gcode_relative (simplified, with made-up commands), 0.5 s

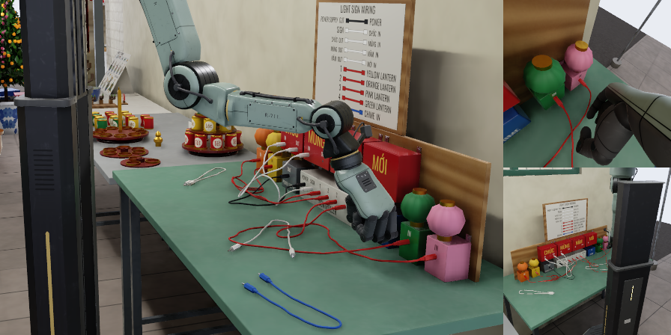R 581 -226 73, -2 38 -92, 61 -73 -31, 9, tips 22 36 129, 23 77 130, 8 52 89, -13 48 80. Base. Camera 313 -1598 546, 1 97 -23, 100 -1 2

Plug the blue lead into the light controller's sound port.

G91 G1 X-61.8 Y-31.1 Z-10.6 A-4.5 B-4.5 C27.3 S9.5
